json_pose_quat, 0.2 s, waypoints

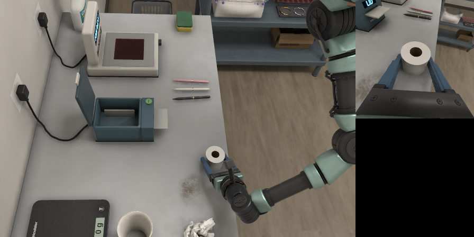R 298 -75 25, -46 -73 -50, -84 54 0, 59. Camera 792 158 1008, -44 -35 -83, -68 73 5
{"arm": {"position": [0.298, -0.075, 0.025], "rotation": [0.438, 0.417, -0.759, 0.241], "gripper": 0.059}}

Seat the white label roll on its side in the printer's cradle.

{"arm": {"gripper": 0.049}}
